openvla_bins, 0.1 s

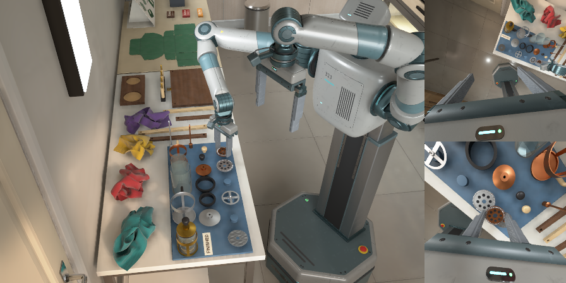R 48 38 1906, 1 75 66, -67 -49 56, 57. L 176 -76 1174, 1 74 67, -57 -54 61, 128. Base. Camera 1377, -1 -74 -67

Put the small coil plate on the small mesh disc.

128 126 134 128 128 128 111 128 128 128 128 128 128 255 128 128 128
